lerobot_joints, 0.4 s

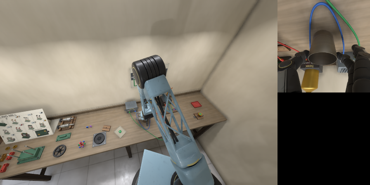R joints -45 48 -11 130 6 -23 -74, 564 301 902, 45 13 -89, -28 96 0, 84, tips 0 -58 176, 30 97 176, 0 49 178, -30 96 176. Torso joints 661. Base. Head 15 45. Camera 19 225 1815, 68 19 -71, 27 -96 0
{"j1.pos": -44.6, "j2.pos": 48.3, "j3.pos": -10.7, "j4.pos": 129.6, "j5.pos": 6.3, "j6.pos": -23.3, "j7.pos": -73.6, "grip.pos": 55, "thumb_x.pos": 0.0, "thumb_y.pos": -57.8, "thumb_z.pos": 176.3, "index_x.pos": 30.3, "index_y.pos": 96.8, "index_z.pos": 175.9, "middle_x.pos": 0.0, "middle_y.pos": 49.1, "middle_z.pos": 178.2, "ring_x.pos": -30.3, "ring_y.pos": 95.5, "ring_z.pos": 176.3, "t1.pos": 661.0, "forward.pos": 0.0, "left.pos": 0.0, "turn_left.pos": 0.0, "pan.pos": 15.4, "tilt.pos": 44.9}

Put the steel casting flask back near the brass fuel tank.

{"j1.pos": -44.3, "j2.pos": 49.3, "j3.pos": -10.5, "j4.pos": 129.5, "j5.pos": 6.1, "j6.pos": -24.2, "j7.pos": -73.4, "grip.pos": 45, "thumb_x.pos": 0.0, "thumb_y.pos": -47.7, "thumb_z.pos": 176.0, "index_x.pos": 30.3, "index_y.pos": 96.5, "index_z.pos": 176.1, "middle_x.pos": 0.0, "middle_y.pos": 34.5, "middle_z.pos": 176.9, "ring_x.pos": -30.3, "ring_y.pos": 95.5, "ring_z.pos": 176.4, "t1.pos": 661.1, "forward.pos": 0.0, "left.pos": 0.0, "turn_left.pos": 0.0, "pan.pos": 15.3, "tilt.pos": 45.0}
